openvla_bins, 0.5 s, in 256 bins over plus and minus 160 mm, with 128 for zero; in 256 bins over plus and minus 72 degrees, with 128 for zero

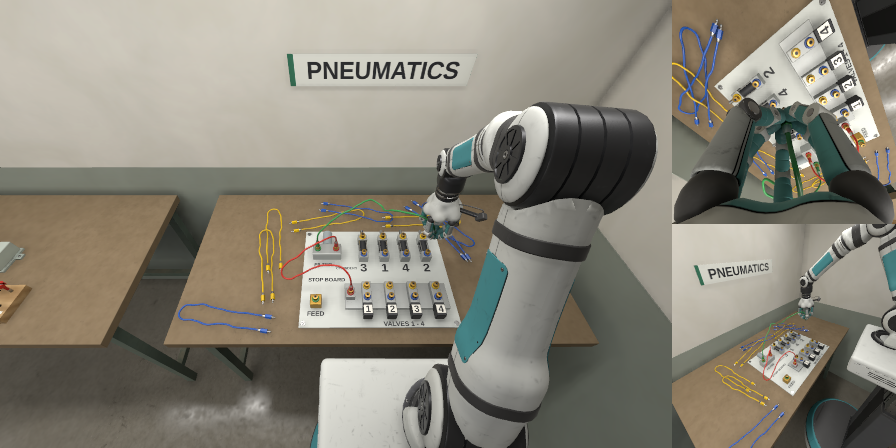R 305 26 849, 8 68 73, -100 7 4, 10, tips 0 -9 142, 9 -3 145, 10 10 144, -11 10 144, -10 -3 145. Base. Camera 933, 0 -64 -77

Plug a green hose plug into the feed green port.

51 115 77 123 98 102 0 128 128 128 128 128 128 128 128 128 128 128 128 127 127 129 128 128 128
